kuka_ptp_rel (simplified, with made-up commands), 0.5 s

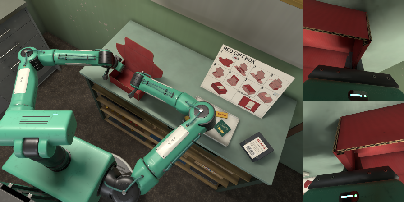R joints 106 26 -112 106 70 -73 96, 633 -93 20, 47 -10 -88, 20 98 0, 9. L joints 89 35 -88 102 64 -74 58, 677 111 35, 48 -10 -87, 20 98 0, 9. Torso joints 458. Base. Camera 32 -320 1060, 44 15 -88, 41 -91 5

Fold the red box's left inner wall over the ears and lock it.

R: GRIP(8.3)
L: PTP_REL {A1 -0.02, A2 -0.08, A3 -0.02, A4 -0.15, A5 0.12, A6 -0.05, A7 -0.14}
L: GRIP(5.4)
